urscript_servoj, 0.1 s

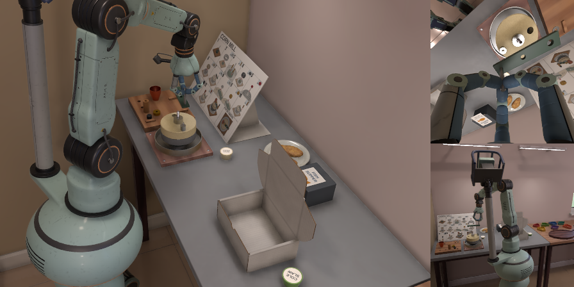R joints -13 -1 113 0 59 6, 377 95 268, 4 4 -100, 99 13 4, 2, tips 0 -9 132, 8 5 132, -8 5 132. Torso joints 292. Base. Camera -474 -962 1082, 55 58 -60, 74 -67 3
servoj([-0.2329, -0.0196, 1.9638, 0.0051, 1.0337, 0.1017])
rq_move(251)
set_thumb([0.000, -0.009, 0.132])
set_index([0.008, 0.005, 0.132])
set_middle([-0.008, 0.005, 0.132])
set_torso([0.292])
set_base([0.000, 0.000, 0.0000])

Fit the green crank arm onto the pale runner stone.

servoj([-0.1697, -0.0437, 2.0382, 0.0027, 0.9944, -0.0297])
rq_move(234)
set_thumb([0.000, 0.007, 0.118])
set_index([-0.014, -0.008, 0.109])
set_middle([0.014, -0.008, 0.109])
